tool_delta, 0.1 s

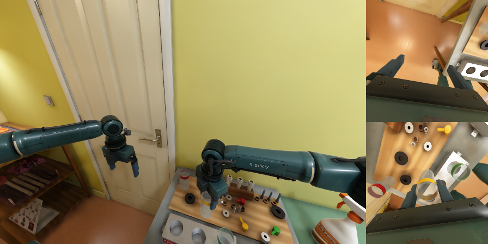R 91 437 285, 0 100 0, 45 0 -90, 47. L -247 396 379, 0 100 1, 95 0 -30, 110. Base. Camera 586, 0 42 91, 100 0 0

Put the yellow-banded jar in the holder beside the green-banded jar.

R461530500499500500496 L501500499500500500500 B500500500
